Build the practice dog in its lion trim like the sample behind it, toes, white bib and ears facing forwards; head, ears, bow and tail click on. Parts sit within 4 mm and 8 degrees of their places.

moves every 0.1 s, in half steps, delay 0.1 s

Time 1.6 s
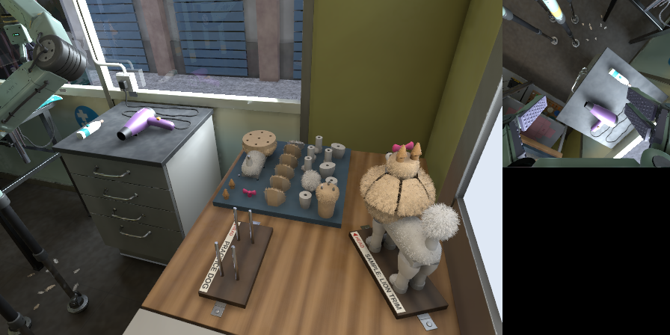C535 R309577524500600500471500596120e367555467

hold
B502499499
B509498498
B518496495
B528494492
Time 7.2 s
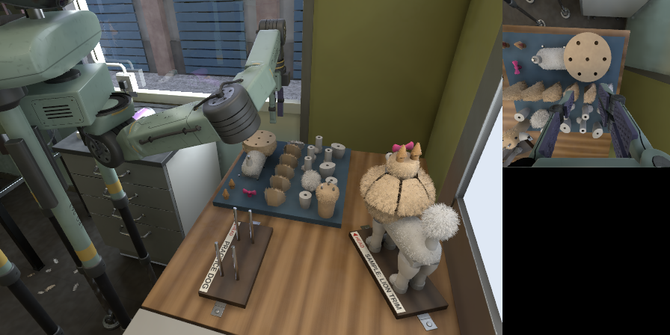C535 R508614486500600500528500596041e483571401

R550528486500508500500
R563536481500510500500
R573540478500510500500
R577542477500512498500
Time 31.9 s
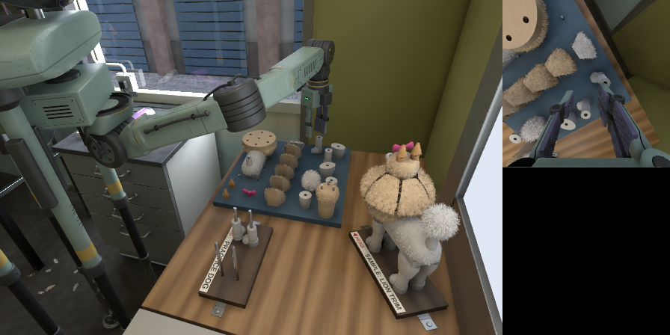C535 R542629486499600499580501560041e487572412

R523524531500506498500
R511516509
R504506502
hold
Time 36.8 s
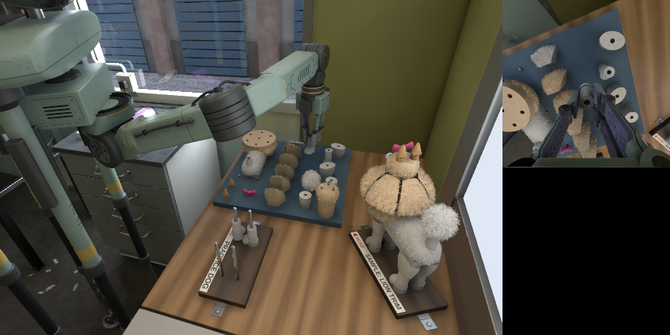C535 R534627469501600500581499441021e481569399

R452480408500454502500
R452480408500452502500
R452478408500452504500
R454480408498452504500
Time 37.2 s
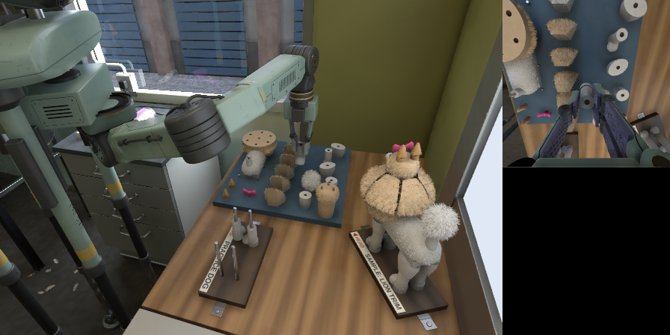C535 R524623449502600500596499473021e469568380

R454480408498452502500
R454480410500454502500
R452480410500454502500e426506441
R452480408500452502500e422504447
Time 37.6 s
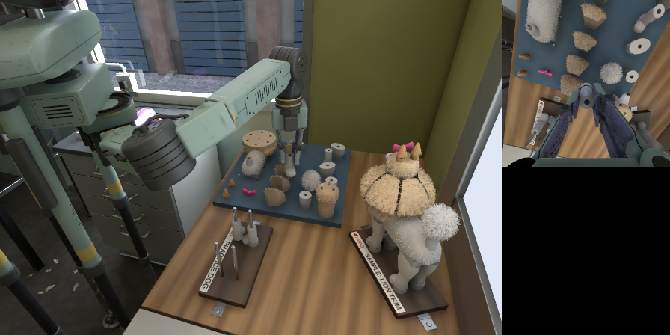C535 R514618429501600500600499508021e455570365

R452478408500452502500
R454480408498452502500
R454480406498452502500e416498464
R452482408500452504500e415496470
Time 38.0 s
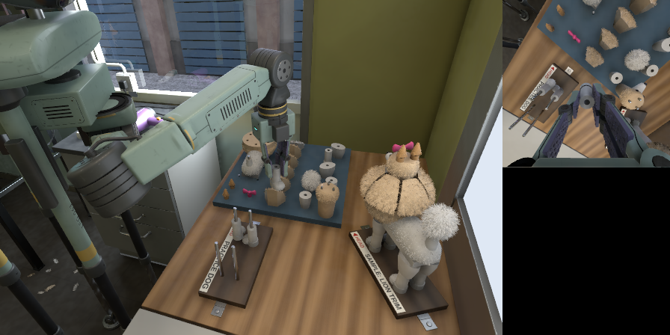C535 R503613409501600500591499542021e437573353

R450482408500452502500e414502474
R452490408500452502500e412498480
R454494408498452502500e411490488
R452496406498452502500e410488494
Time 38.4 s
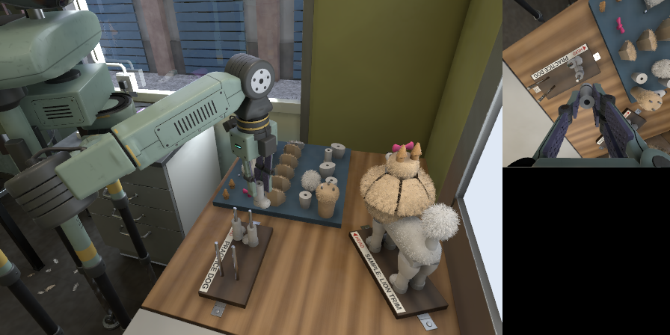C535 R492610389501600500570499572021e418573348

R452496408500452502500e418500495
R455498414500456502500e425494501
R461502423500460500500e437500503
R474514449498472500500
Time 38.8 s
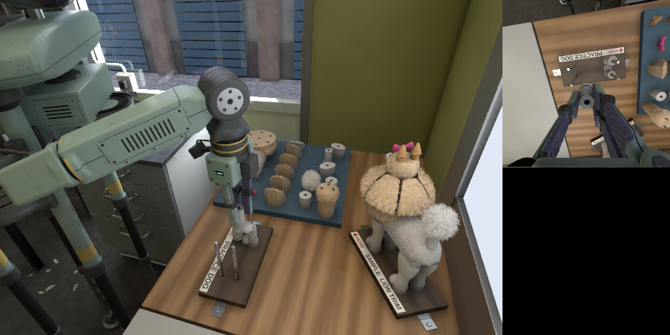C535 R482610370500600501542499591021e399572347

R487524472498484500500
R497518490
R500506498
hold
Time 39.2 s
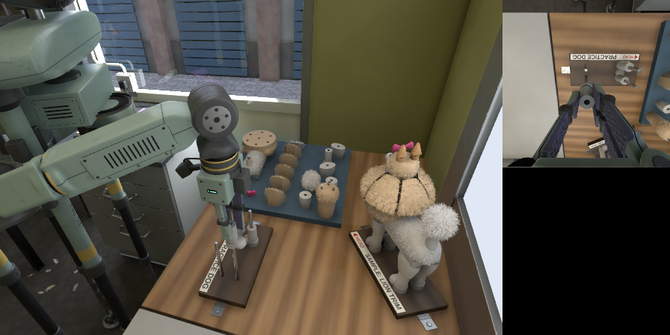C535 R480613364501600500532500595021e394575347

hold
R500506500500500502500
R498512500
R500514500
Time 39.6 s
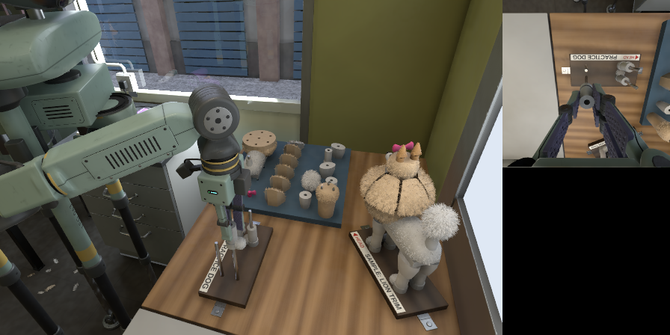C535 R479614364500600500532500595021e394575346

R500512500
R500508500
hold
hold
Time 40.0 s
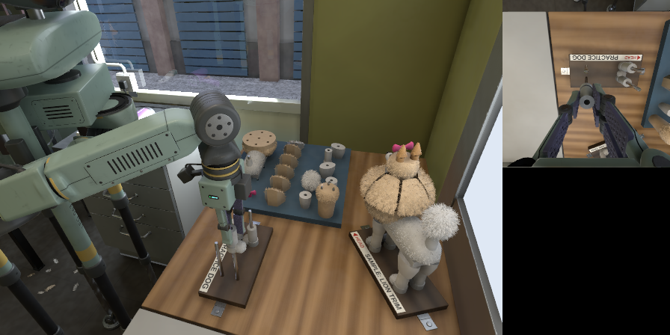C535 R479616364500600500532500595021e394576346

hold
R500518500
R500540500
R500564500
R500578500
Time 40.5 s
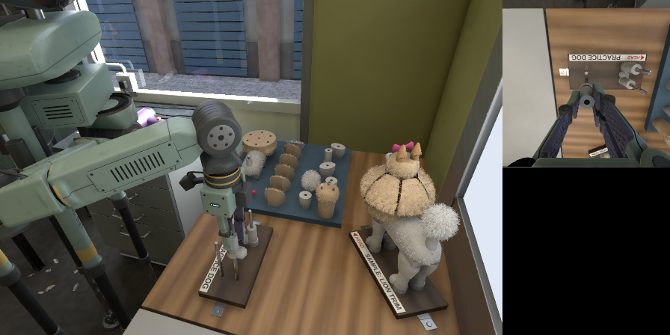C535 R479622364500600500532500595021e393579346

R500582500
R500576500
R500556500
R498538500
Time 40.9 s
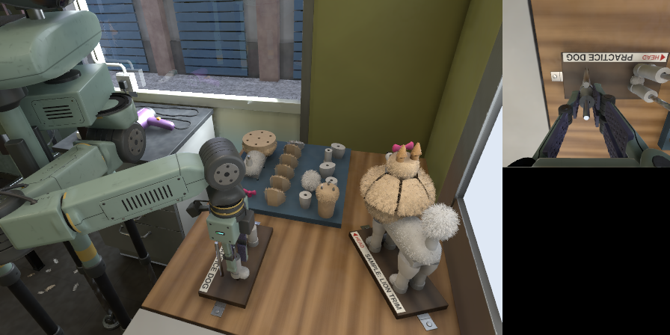C535 R479639364499600500532500595021e392587344

R500518500
R500506500
hold
hold
R500500500500500500510
